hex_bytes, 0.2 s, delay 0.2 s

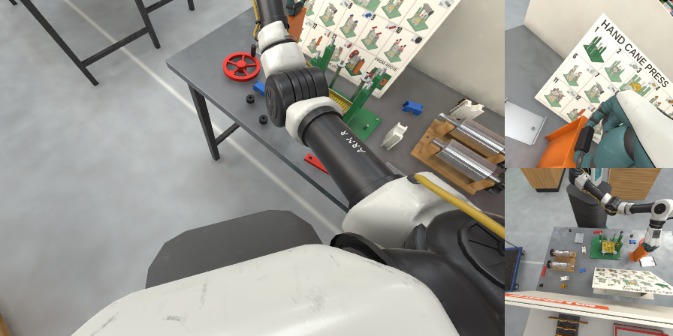R 126 344 628, 2 100 -2, 66 0 76, 19, tips 15 24 124, 15 71 126, 7 45 63, -10 43 56, -22 42 51. Base. Camera 550, 2 91 40, 100 -2 0

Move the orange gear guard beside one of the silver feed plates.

800800800800800800AEE8057CD7FF8048118008007E98528017F082B7F77FD81D800800800
